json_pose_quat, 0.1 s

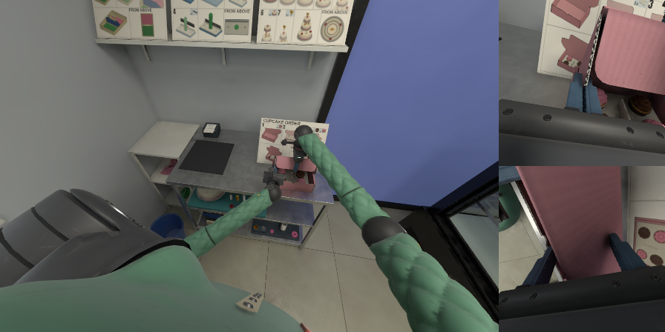R 854 156 147, 1 1 -100, 94 35 1, 80. L 794 254 118, 92 34 -18, 34 -94 -1, 2. Base. Head 30 46. Camera 134 44 841, 60 34 -72, 50 -87 0
{"right": {"position": [0.854, 0.156, 0.147], "rotation": [0.002, 0.569, 0.822, 0.005], "gripper": 0.080}, "left": {"position": [0.794, 0.254, 0.118], "rotation": [0.114, -0.758, -0.129, -0.629], "gripper": 0.002}, "base": [0.000, 0.000, 0.000], "head": [0.519, 0.798]}

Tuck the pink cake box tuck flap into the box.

{"right": {"position": [0.855, 0.156, 0.147], "rotation": [0.002, 0.570, 0.822, 0.005], "gripper": 0.079}, "left": {"position": [0.793, 0.253, 0.119], "rotation": [0.111, -0.757, -0.132, -0.630], "gripper": 0.018}, "head": [0.517, 0.799]}
